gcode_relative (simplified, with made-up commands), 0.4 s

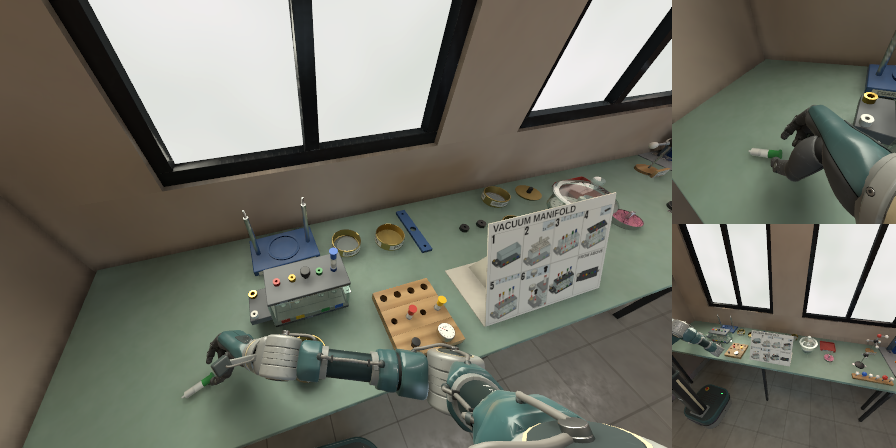R 347 225 59, -24 67 -71, 95 32 -2, 20, tips 15 23 124, 15 71 125, 7 44 74, -10 40 66, -22 39 59. Base. Head -12 46. Camera 131 -18 703, 68 -14 -72, -21 -98 0

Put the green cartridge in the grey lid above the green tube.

G91 G1 X0.7 Y11.8 Z-19.8 A0.6 B-0.1 C3.8 S15.4
M100 (thumb) -0.1 3.8 -1.0
M100 (index) 0.1 -4.6 -1.0
